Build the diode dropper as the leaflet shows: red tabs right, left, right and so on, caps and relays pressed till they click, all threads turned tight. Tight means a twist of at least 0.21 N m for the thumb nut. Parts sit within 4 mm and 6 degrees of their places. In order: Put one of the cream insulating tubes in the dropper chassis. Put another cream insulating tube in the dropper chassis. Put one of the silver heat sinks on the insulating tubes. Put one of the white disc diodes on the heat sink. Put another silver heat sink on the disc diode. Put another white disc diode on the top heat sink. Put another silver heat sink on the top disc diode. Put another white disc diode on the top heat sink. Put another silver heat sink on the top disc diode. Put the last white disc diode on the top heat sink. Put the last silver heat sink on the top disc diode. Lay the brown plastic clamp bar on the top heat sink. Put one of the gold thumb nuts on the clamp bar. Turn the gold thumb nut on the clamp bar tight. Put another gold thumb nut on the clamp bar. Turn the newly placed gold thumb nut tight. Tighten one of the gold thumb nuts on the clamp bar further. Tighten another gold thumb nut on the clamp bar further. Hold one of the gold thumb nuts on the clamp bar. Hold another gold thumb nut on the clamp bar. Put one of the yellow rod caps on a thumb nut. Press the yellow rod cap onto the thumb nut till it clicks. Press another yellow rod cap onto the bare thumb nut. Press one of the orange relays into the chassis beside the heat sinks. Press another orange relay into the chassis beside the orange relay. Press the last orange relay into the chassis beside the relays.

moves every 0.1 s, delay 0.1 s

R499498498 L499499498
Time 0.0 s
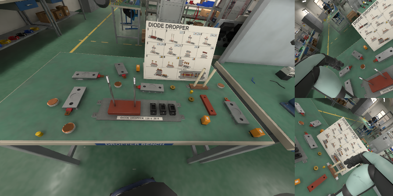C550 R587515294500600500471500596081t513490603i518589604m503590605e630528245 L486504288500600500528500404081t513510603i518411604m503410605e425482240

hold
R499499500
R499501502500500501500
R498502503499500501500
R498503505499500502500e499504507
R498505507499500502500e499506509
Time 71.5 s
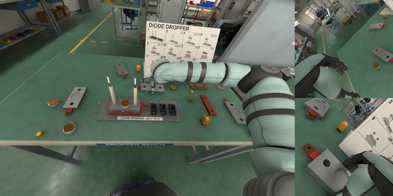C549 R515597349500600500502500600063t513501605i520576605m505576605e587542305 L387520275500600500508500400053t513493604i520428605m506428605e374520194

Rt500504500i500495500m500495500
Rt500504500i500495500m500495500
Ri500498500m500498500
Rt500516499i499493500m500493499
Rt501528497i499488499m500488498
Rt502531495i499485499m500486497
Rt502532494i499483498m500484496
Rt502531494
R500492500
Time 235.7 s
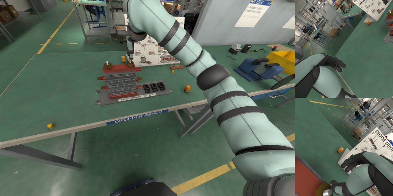C549 R487556351500600500472500596038t518524603i520574605m505575605e558547311 L387521275500600500508500400073t512503605i521418605m505418605e375519193

R489500486t491471500
R485500492t497469499
R485500499t504473498
R488499506t512482500e483505499
R495499512t514494501
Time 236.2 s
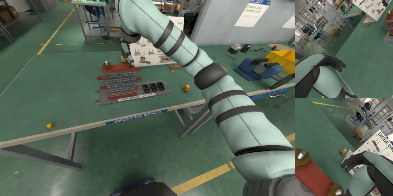C549 R481557348500600500471500596067t497495601i520574605m505575605e553546311 L387521275500600500508500400073t512503605i521418605m505418605e375519193

R502500514t514502502
R508501513t513510503
R513502511t511516504
R515503505t506517502
R515503499t501520502
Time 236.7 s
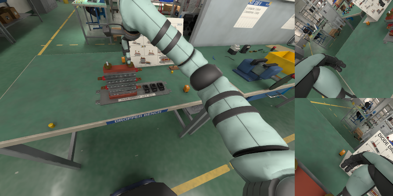C549 R482556354500600499471501596076t518486601i520574605m505575605e552548313 L387522276500600500508500400073t512503605i521418605m505418605e375519194

R513504495t498519501
R509505491t494516501
R503505489
R497505490t486508501
R491505493t486505501
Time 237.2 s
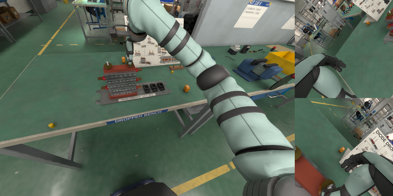C549 R486556350499600499472501596058t525504603i520574605m505575605e557548312 L387522276500600500508500400073t512503605i521418605m505418605e375519194

R488505497t488502501
R488505503t491502500
R490505509
R496505514t501505501
R501505517t504509501
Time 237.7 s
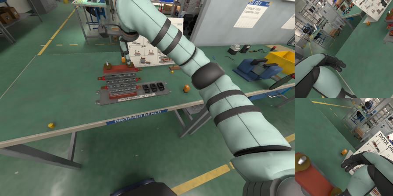C549 R480556350500600499471501596062t505500603i520574605m505575605e551547313 L387521276500600500508500400073t512503605i521418605m505418605e375519194

R507505516t505514501
R512504513t505520501
R515504509t502524501
R517505503t498525501
R515505498t493526501
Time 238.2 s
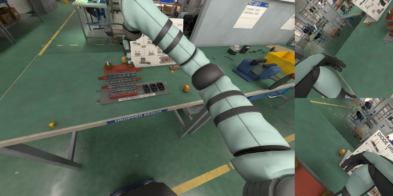C549 R483556354500600499471501596072t518490603i520574605m505575605e553548313 L387522277500600500508500400073t512503605i521418605m505418605e375520195

R510505493t491524500
R504506490
R497506490t488518499e498506501
R495506490t487515499e495506501
R496506490t489511499e498505500
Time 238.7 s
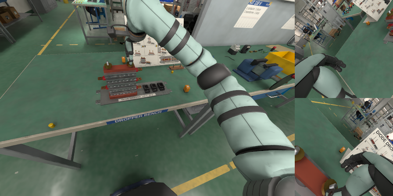C549 R485555349499600499472501596054t516508604i520574605m505575605e557547313 L387521276500600500508500400073t512503605i521418605m505418605e375519195

R501506490t493507500
R507506490t496502501
R509506492t499496502
Rt499488502
Rt499481502
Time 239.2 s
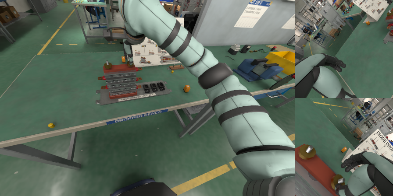C549 R485556343500600500472500596037t509525602i520574605m505575605e559546312 L387521276500600500508500400073t512503605i521418605m505418605e375519194

Rt499476502
Rt499472502
Rt499469501
R503506497t500466500
Rt501470498
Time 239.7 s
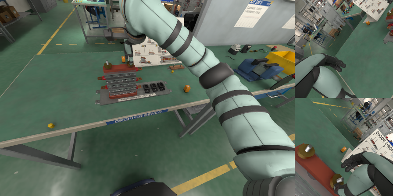C549 R486555343500600500471500596043t511519604i520574605m505575605e559546312 L387521276500600500508500400073t512503605i521418605m505418605e375519193

Rt502499499
R501498500t502509501
R500498504t501511501
R499498508
R499499509
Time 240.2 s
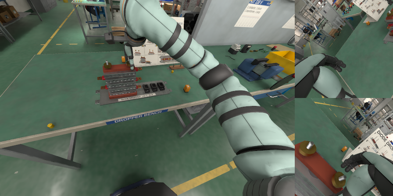C549 R486557343500600500471500596061t512501604i520574605m505575605e559547312 L387521275500600500508500400073t512503605i521418605m505418605e375519193

R497499508
R492499506t500501500
R488499505
R489499508t503504501
R492499513t505507501
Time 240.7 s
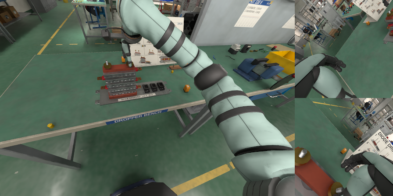C549 R482557348500600500471500596064t508498604i520574605m505575605e554547312 L387521275500600500508500400073t512503605i521418605m505418605e375519193

R498500517t505511501
R505500517t502516501
R513500512t496516501
R518499505t494512500
R519499497t490508500
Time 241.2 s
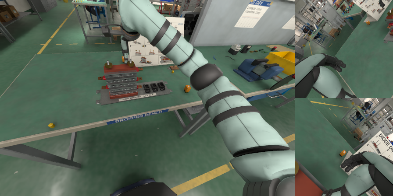C549 R482557354500600500472500596057t523505604i520574605m505575605e553547312 L387522276500600500508500400073t512503605i521418605m505418605e376519193

R515498490t492501500
R509499486t492494500
R502499484t495491500
R495499485t498490500e495502500
R490498488t501487500
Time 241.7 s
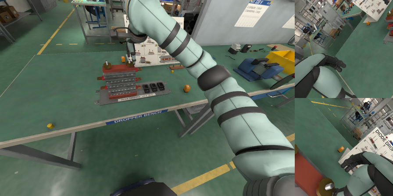C549 R487557350500600501472499596047t508515604i520574605m505575605e558548311 L387521275500600500508500400073t512503605i521418605m505418605e375519193

R486498492t505483501
R484498497t509482501
R484498502t514482501
R487498506t519484501
R492498508t524489502
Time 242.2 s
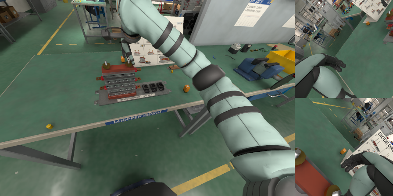C549 R481557350500600500470500596057t493505601i520574605m505575605e552548311 L387521275500600500508500400073t512503605i521418605m505418605e374519192

R498498509t529495503
R505498506t532501503
R509499502t532505502
R509499497t530508500
R507499492t525509499
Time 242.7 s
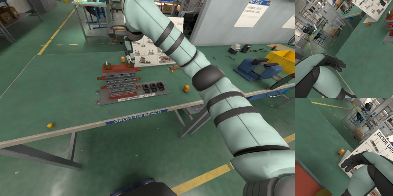C549 R484557355500600500470500595067t507495603i520574605m505575605e554549312 L387521276500600500508500400073t512503605i521418605m505418605e374519193

R503499487t520509499
R498499484t517506499
R491499483t515503499
R486499483t515498499
R486499483t517495500
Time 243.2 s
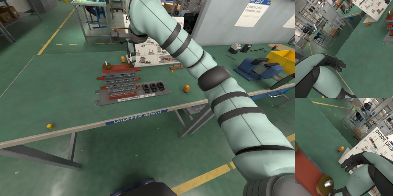C549 R487557349500600501470499596052t513510604i520574605m505575605e558548311 L387521276500600500508500400073t512503605i521418605m505418605e374519192

R489498483t519495500
R498498487t507500500
R507499491t492499501
R509499496t487500501
Rt488500501
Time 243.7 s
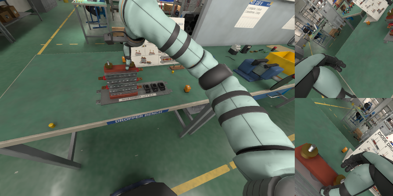C549 R486557343500600501471499596058t527504604i520574605m505575605e560547312 L387522276500600500508500400073t512503605i521418605m505418605e376519193

R501498499t491501500
hold
hold
R501498499500482500500i500498500m501499500e500519500
R502498499500463500500t499504500i500494500m501495500
